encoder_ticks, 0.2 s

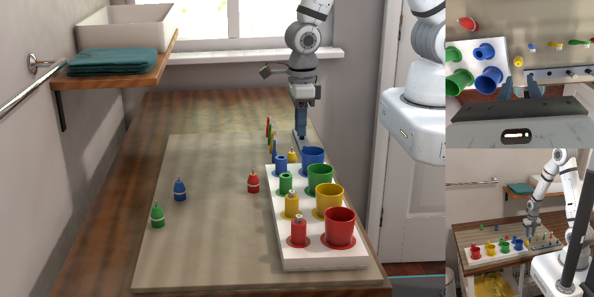R joints -12 22 135 1 22 11, 416 76 119, 1 1 -100, -1 -100 -1, 31. Torso joints 564. Base. Camera 606 1225 570, 0 -92 -40, -100 1 -4
1914,2301,3588,2062,2299,2172,31,564,0,0,2048

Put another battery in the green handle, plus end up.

2012,2299,3625,2053,2264,2083,31,564,0,0,2048
